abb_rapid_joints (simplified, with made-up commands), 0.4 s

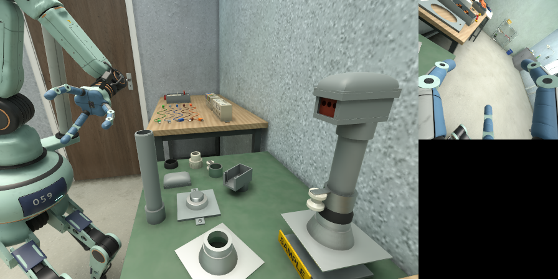R joints -40 5 135 -73 89 -129, 329 -12 300, 40 -87 -29, -87 -47 18, 129, tips 0 -72 147, 63 36 147, -63 36 147. Torso joints 150. Base. Camera 821 -310 418, -38 86 -35, 92 40 -2
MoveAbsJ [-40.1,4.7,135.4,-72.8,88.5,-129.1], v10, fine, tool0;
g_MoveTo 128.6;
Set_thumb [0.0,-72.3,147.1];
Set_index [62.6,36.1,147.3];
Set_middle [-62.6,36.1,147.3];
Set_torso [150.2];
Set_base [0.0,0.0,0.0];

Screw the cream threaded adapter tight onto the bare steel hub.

MoveAbsJ [-44.6,5.2,130.5,-69.7,81.3,-127.5], v200, fine, tool0;
g_MoveTo 102.0;
Set_thumb [0.0,-62.6,146.4];
Set_index [48.3,27.7,146.6];
Set_middle [-48.3,27.7,146.6];
